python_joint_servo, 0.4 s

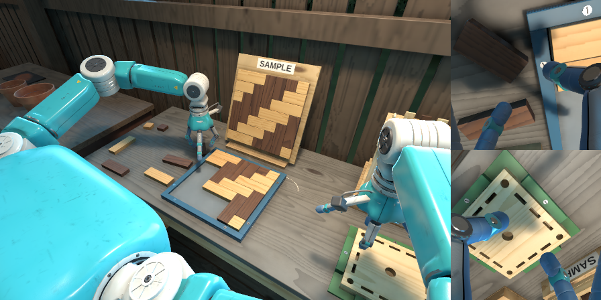R joints 104 103 -82 106 111 -98 21, 392 -468 150, 0 1 -100, 100 8 0, 43, tips 0 -28 123, 93 0 112, 0 28 123, -94 0 110. L joints 111 37 -92 80 -68 81 8, 517 80 60, -1 0 -100, 60 -80 0, 43, tips 0 28 123, 93 0 111, 0 -28 124, -96 0 108. Torso joints 293. Base. Camera -3 -446 588, 62 50 -60, 61 -79 -4
right.servo_j([1.816, 1.801, -1.436, 1.842, 1.941, -1.714, 0.365])
right.gripper.move(0.043)
right.move_thumb(0.000, -0.028, 0.123)
right.move_index(0.093, 0.000, 0.112)
right.move_middle(0.000, 0.028, 0.123)
right.move_ring(-0.094, 0.000, 0.110)
left.servo_j([1.935, 0.652, -1.600, 1.397, -1.192, 1.411, 0.146])
left.gripper.move(0.043)
left.move_thumb(0.000, 0.028, 0.123)
left.move_index(0.093, 0.000, 0.111)
left.move_middle(0.000, -0.028, 0.124)
left.move_ring(-0.096, 0.000, 0.108)
torso.move(0.293)
base.move(0.000, 0.000, 0.000)

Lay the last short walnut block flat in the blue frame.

right.gripper.move(0.042)
right.move_index(0.096, 0.000, 0.108)
right.move_ring(-0.097, 0.000, 0.108)
left.servo_j([1.902, 0.674, -1.624, 1.334, -1.204, 1.405, 0.163])
left.move_index(0.097, 0.000, 0.108)
left.move_ring(-0.096, 0.000, 0.109)
